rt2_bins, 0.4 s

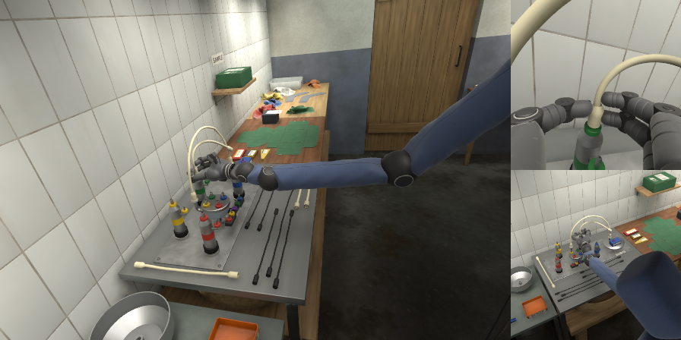R 1047 -779 191, 79 -61 -10, -60 -79 13, 10, tips 0 -16 157, 15 16 159, -15 17 161. Base. Camera 882 290 701, -7 -88 -47, -98 15 -12

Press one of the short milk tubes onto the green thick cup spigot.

0 128 128 121 128 128 128 255 128 128 128 128 128 128 128 128 128 128 128 128
